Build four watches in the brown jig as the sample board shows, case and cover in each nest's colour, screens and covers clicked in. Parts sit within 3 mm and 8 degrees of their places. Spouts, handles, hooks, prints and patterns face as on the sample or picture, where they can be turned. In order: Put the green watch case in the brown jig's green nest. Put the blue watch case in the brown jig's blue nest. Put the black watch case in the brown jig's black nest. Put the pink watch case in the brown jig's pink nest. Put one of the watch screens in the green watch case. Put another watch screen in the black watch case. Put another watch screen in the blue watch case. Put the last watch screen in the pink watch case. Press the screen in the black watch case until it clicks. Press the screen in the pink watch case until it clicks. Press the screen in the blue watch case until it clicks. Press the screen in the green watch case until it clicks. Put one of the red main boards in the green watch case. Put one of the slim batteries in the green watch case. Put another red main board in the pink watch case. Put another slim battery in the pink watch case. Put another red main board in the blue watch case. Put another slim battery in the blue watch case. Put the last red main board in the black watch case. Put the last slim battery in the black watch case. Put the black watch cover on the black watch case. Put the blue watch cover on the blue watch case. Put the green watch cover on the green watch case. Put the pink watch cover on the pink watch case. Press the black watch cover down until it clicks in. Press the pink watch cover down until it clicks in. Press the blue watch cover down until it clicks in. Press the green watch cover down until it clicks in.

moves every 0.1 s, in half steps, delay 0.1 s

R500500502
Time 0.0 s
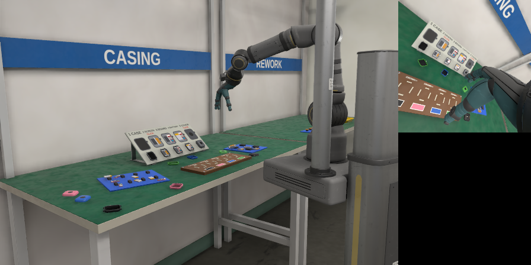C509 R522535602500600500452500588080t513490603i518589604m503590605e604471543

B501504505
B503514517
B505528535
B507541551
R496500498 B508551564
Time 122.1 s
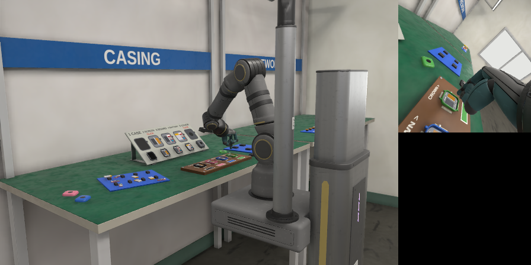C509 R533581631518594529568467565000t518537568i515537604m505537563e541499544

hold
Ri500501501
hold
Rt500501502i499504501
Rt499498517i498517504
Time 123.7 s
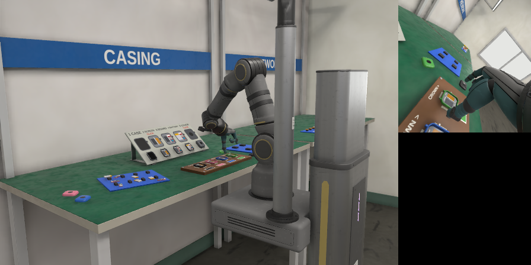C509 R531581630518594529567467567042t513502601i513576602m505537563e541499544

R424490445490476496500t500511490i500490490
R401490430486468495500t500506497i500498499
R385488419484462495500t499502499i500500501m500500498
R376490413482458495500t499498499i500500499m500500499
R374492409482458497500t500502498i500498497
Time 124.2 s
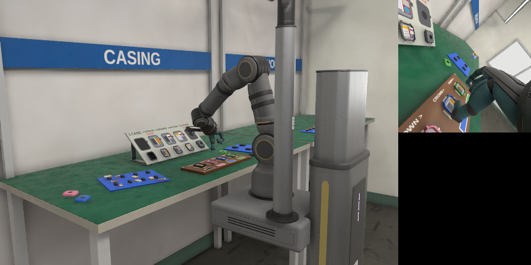C509 R515579618516596525552471580030t513511593i513569594m505537562e543498539

R372496407484456497500i500498498m500500501
R372496407484456499500i500497499
R370498407484456499500t501503499i501497500
R370498409484456499500t500502499i500498499m500500499
R370500409484456499500t500503499i500498499m500500498
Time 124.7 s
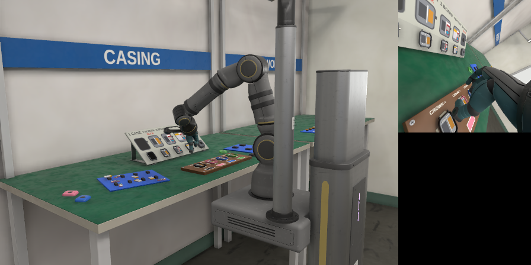C509 R486578596511598517521480596024t513514590i513565591m505537562e541498535

R372500407484456501500t500499500i500499500m500499500
R372500407484456503500t500501500i500498500m500500499
R372500407484454503500i500500501m500500501
R370502409486454503500i500498500
R370508409486454503500i500501500
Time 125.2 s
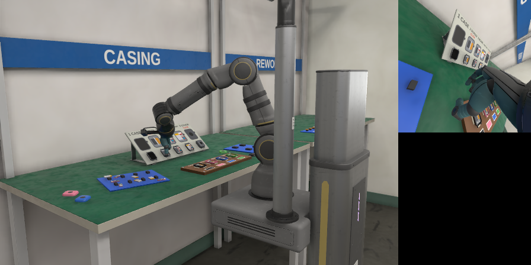C509 R463578578508599511493490599022t513515590i513563591m505537561e535500535

R372514409486456505500
R374524409488456504500i500501500
R376532411488456506500
R387538418490460506500
R401538430490464506500
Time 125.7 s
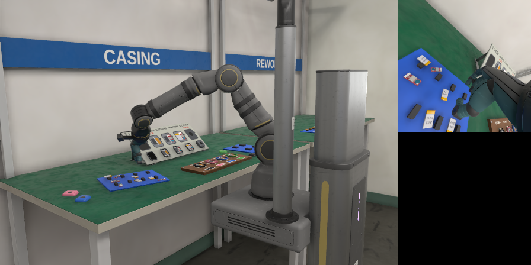C509 R437582559504600504463498593022t513516590i514564591m505537562e522505535

R424532447492472504500
R447524464494480504500
R469516479
hold
R496502498500498502500
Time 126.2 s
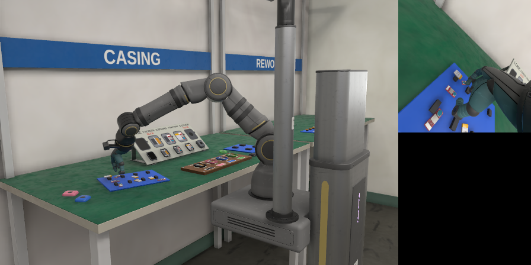C509 R423588548501600500448501585022t513516590i514564591m505537562e512513534

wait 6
R502498502
hold
hold
R502500502
hold
hold
hold
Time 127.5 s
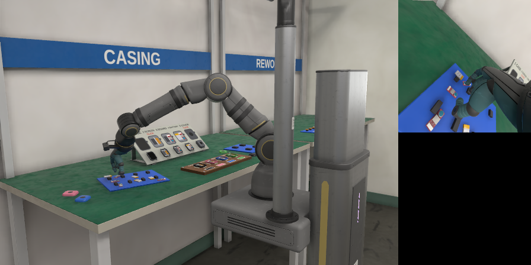C509 R424588548500600500448500585022t513516590i514564591m505537562e513512534

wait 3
R500502502t501505500i501495500
R498506502t501508500i501492500
R498512502500502500500t500502500i500498500m500500499
R498514500t500499500i500499500m500500501
R498516500t500501500i500496500
R498516500500502500500m500500501
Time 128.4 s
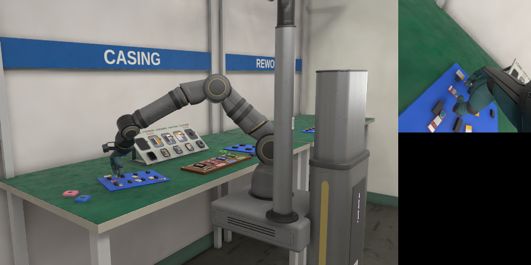C509 R423590548500600500448500586016t514520590i514559591m505537562e512513534

R498518502t501504500
R498520502t501504500
R498518502t500500499
R500514502t500500499i500498499m500500498
Rt500501500i500499500m499500500
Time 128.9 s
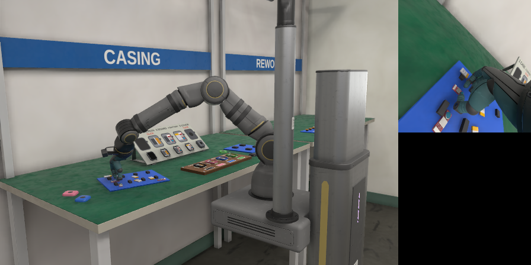C509 R423593548500600500449500586009t514523590i515554591m505537563e510515534

Rt500501500i500498499m500500499
Rt500501501i500500501m500500501
Ri500499500
Rt500501501i500501501
Rt500501500
Rt500505500i500495500
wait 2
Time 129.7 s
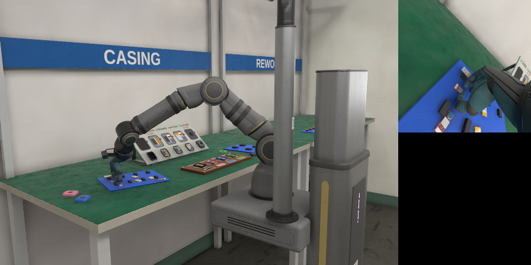C509 R423594548500600500449500586007t514525591i515553592m505537562e510515534

Ri500495500
Rt500498499i500499499
Rt500499499i500498499m500500498
Rm500500497
Rt501502499i501497499
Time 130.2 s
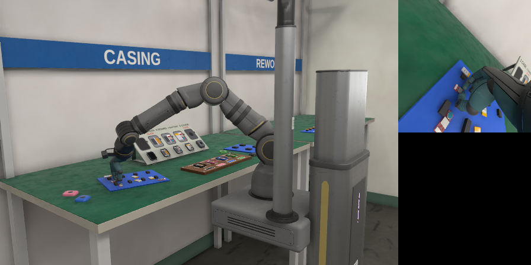C509 R423594548500600500449500586003t514527590i515548591m505537562e510515534

Rm500500497
hold
Ri500498499m500500498
hold
hold
R500492502
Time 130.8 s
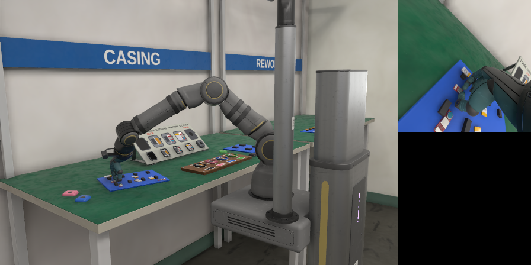C509 R423594548500600500449500586003t515527590i516548591m505537558e510515534

R502482502
R508464508500504500500
R521450515500506500500
R541438530500512500500
R564436547500520500500
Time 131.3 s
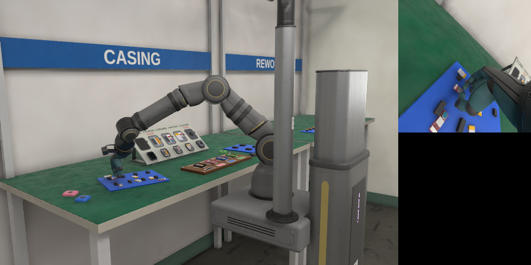C509 R424589550500600500451500587003t515527590i516548591m505537557e513512534

R591438566500528500500
R611446580500534500500
R626462591500538500500
R632476595500540498500
R636490599500542498500
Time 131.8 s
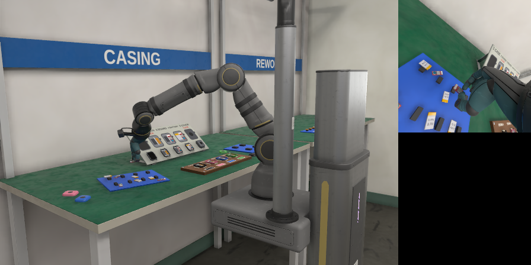C509 R441579562500600500467500594003t515527590i516548591m505537557e526503535

R636496599500542498500
R636500599500542498500
R636500599500542500500
R636500597500542500500
R636500597500542500500
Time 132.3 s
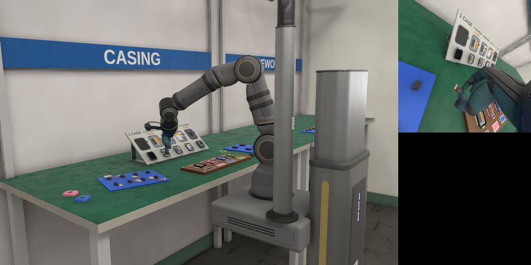C509 R468577582500600500495500600003t515527590i516548591m505537557e540498534

R634498597500542498500
R634500599500542498500
R634500599500542498500
R636504597500542498500
R636510597500540500500
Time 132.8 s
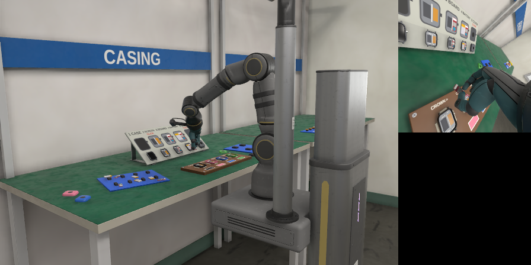C509 R498577605500600499528501596003t515527590i516548591m505537557e548496535

R634520597500540500500
R634530597500540500500
R628536593500540498500
R615540581502536498500
R595540568502530498500
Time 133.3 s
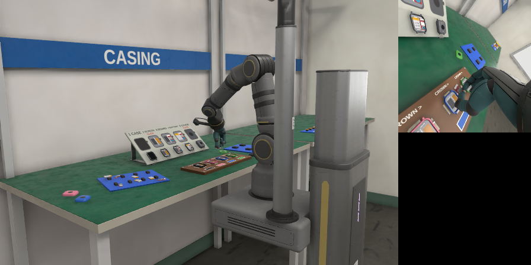C509 R522582623500600499551501586003t515527590i516548591m505537557e547497540

R570532549502522500500
R547522534500514500500
R525512519
hold
hold
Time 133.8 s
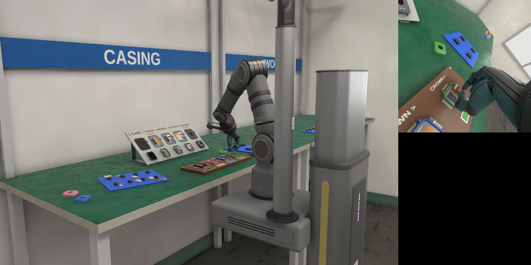C509 R536588633500600499564501577003t515527590i516548591m505537557e543500548

R500500500502500500500
hold
hold
Rt499503499
hold
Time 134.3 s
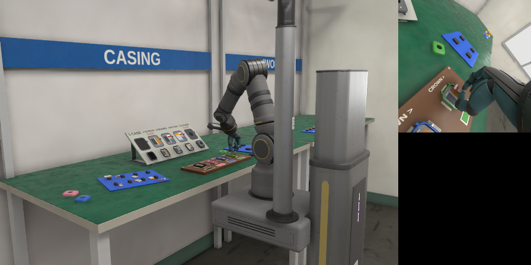C509 R537588633500600500564500577003t515527590i516548591m505537557e543500548

hold
hold
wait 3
R498500500
hold
hold
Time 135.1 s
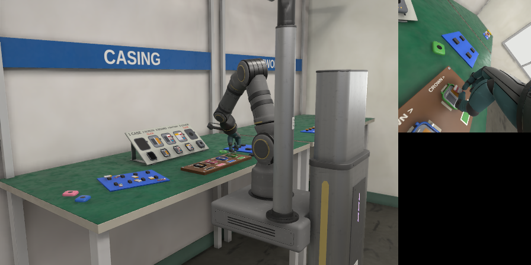C509 R536588633500600500564500577003t514527590i515548591m505537557e543500548

hold
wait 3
R500506502500510504500
R500512502502518506500
R500516504504520508500
R500516502502516506500
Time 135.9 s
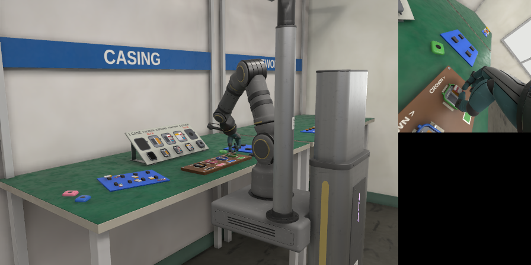C509 R536589633498600501568501573003t514527590i515548591m505537557e543500549

R500512502
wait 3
R500500500
hold
hold
R500500500
R502500500
hold
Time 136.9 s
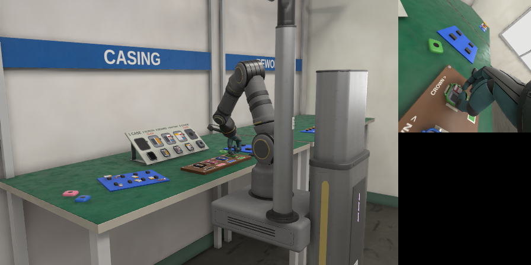C509 R536591634496600501572502569003t514527590i515548591m505537557e541501550

hold
R500500500
Rt501502499
Rt500501500i500499500
Rt500499500i500501500
Rt500498500i500502500
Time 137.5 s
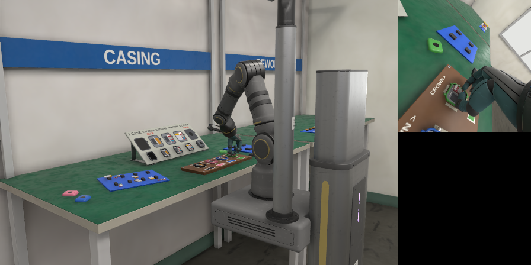C509 R536591633496600501572502569003t514527591i515548592m505537557e542501550

Rt500497500i500503500
Rt500495500i499507500m500500502
Rt500498500m500500503
Rm500500504
hold
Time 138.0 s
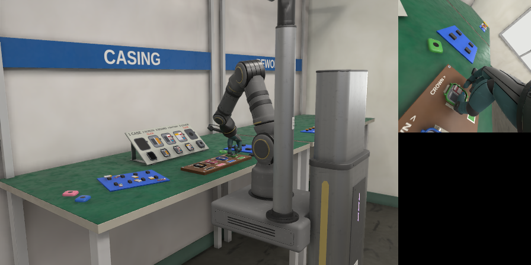C509 R536591633496600501572502569010t514523590i515554591m505537560e542501550

Rm500500502
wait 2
R500494500t500495500i499505500
R498486500
R492472494502496500500
R481460485502490498500i500502500
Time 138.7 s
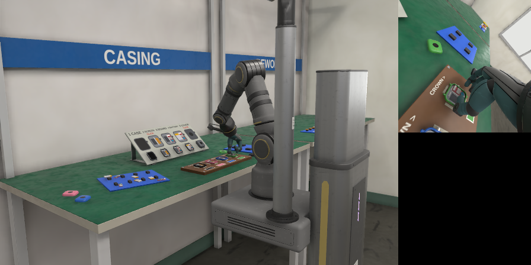C509 R536589633496600502572502570016t514519590i514560592m505537562e542501549

R463452467502480498500
R442450450500470498500
R417452429500460498500
R398456412500450498500
R384470401500442498500
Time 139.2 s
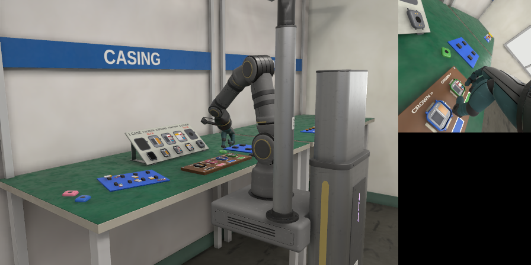C509 R526581624497600502559500581017t514519590i514561592m505537562e547497541

R380482395500440498500
R376492393500438498500
R376496391500438498500
R376500391500438498500
R376500393500438498500
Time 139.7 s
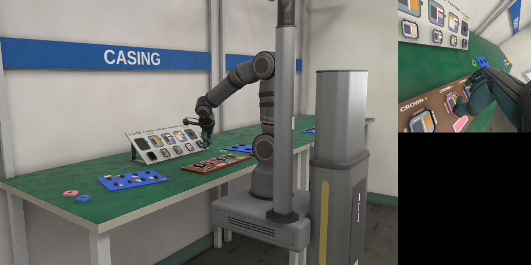C509 R502577602498600502520499598017t514519590i514561592m505537562e554495531

R376502393498438498500
R374500393498438498500
R376500393498436498500
R376504393498436498500
R376510393498436500500
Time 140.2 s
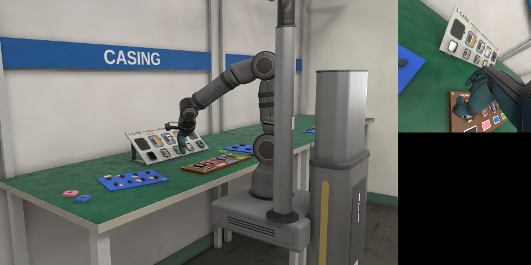C509 R477577580499600501476499597017t514519590i514561592m505537562e552496529

R376520393498438500500
R378528395500438500500
R382536399500442500500
R394538410498448500500
R411538423498456500500
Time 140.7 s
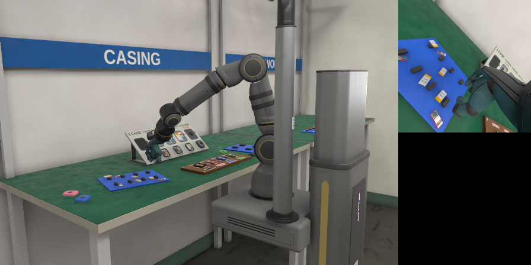C509 R451583555501600501435500576017t514519590i514561592m505537562e538498532

R436530445498468500500
R457522464500478500500
R477512483500488500500
hold
hold
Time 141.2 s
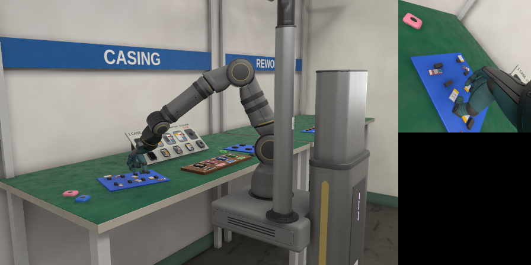C509 R442588547501600500423501564017t514519590i514561592m505537562e531501533

hold
hold
hold
hold
R502498502
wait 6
R502510502498498500500
R502522502498496500500
R502532502
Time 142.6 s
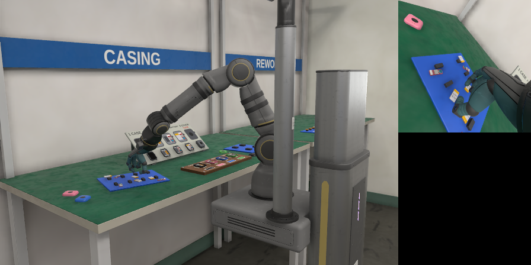C509 R442588547501600500423501564017t514519590i514561592m505537562e531501533

R502534502500496500500
R502528502
R502522502e490504508
hold
hold
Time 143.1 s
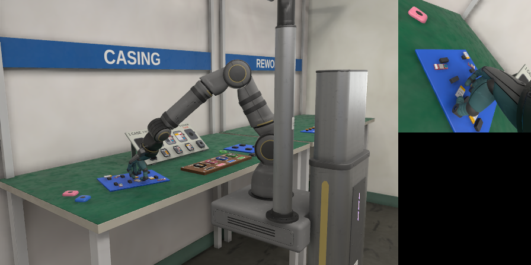C509 R442594547501600500422501562017t514519590i514561592m505537562e528502534

hold
hold
Rt500503500i500497500
Rt500505500i500495500
hold
Ri501495500
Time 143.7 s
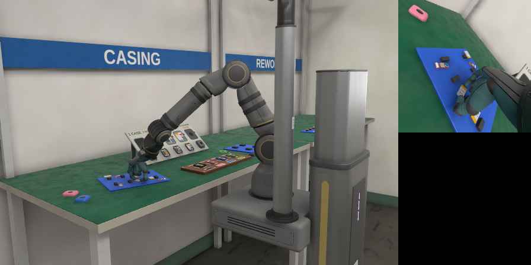C509 R442594547501600500422501562013t514521590i514557592m505537562e528502534

Rt500498500i500499500
Rt500500499i500498499m500500499
Rm500500498
Rt500502499i500497499m500500497
hold
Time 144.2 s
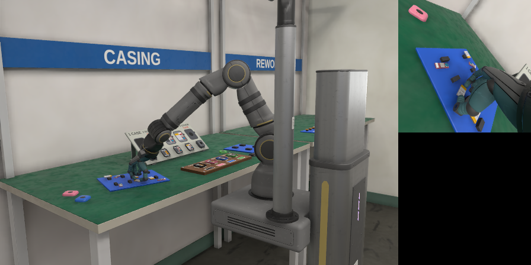C509 R442594547501600500422501562012t514521590i514556591m505537560e528502534

Rm500500498
Rm500500498
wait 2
R500492502
R500482502
R506464508
R515450517
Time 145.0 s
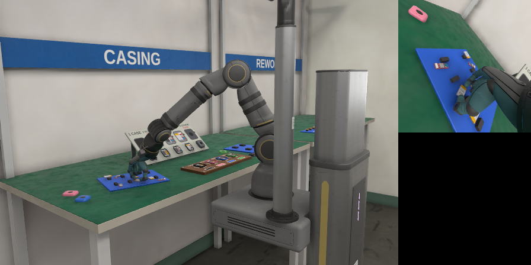C509 R442594547501600500422501562012t514522590i514556592m505537558e529502534

R529440535
R546438554
R567440575
R584446593
R596462606
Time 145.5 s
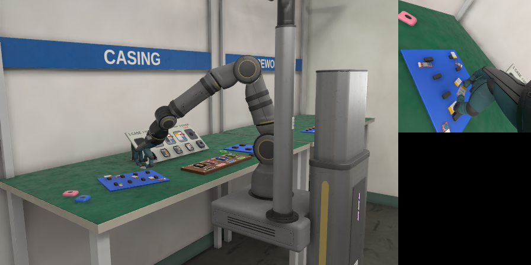C509 R450581557501600500422501562012t514522590i514556592m505537558e542497533

R603476614500502500500
R609490620
R613496620
R619498619
R621500619
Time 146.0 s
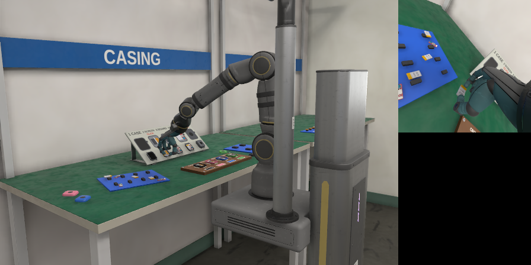C509 R471577580500600500422500563012t514522590i514556592m505537558e553495529

R625498617
R629500615500502500500
R631500611
R630504607
R630512601
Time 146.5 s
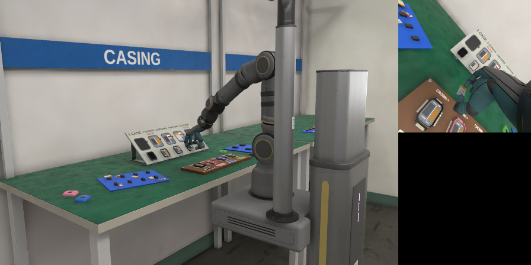C509 R493577602500600499423500564012t514522590i514556592m505537558e556495531

R630520597502500498500
R626530593
R620536587
R605542578
R589540565
